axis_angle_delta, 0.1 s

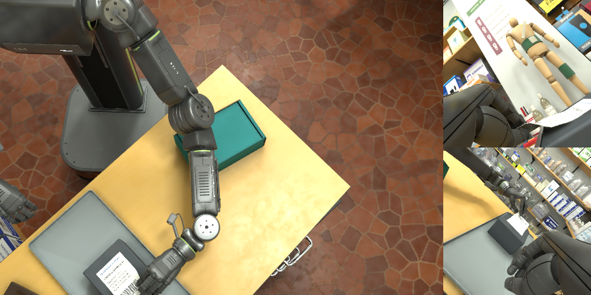R 516 -3 139, 11 15 -98, 58 79 19, 3, tips 13 32 104, 18 47 105, 3 47 105, -10 47 102, -24 49 91. L 684 280 100, 55 -61 -58, -49 33 -81, 0, tips 13 -33 104, 18 -42 105, 3 -45 105, -11 -38 102, -23 -40 92. Base. Camera 733 463 1184, -35 0 -94, -3 100 1

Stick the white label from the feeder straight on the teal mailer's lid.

right position: 0.0 0.0 0.0; rotation: -0.25 -0.97 -0.03 0.1; gripper: 0.3; thumb: 0.0 0.0 0.0; index: 0.0 0.0 0.0; middle: 0.0 0.1 0.0; ring: 0.0 0.0 0.0; little: 0.0 0.0 0.0
left position: -0.3 0.0 2.6; rotation: 0.03 -0.97 0.25 0.1; thumb: 0.0 -0.7 -0.3; index: -0.1 0.6 -0.2; middle: 0.0 0.3 -0.1; ring: 0.0 0.0 0.0; little: 0.0 0.0 0.0
base: 0.0 0.0 0.0
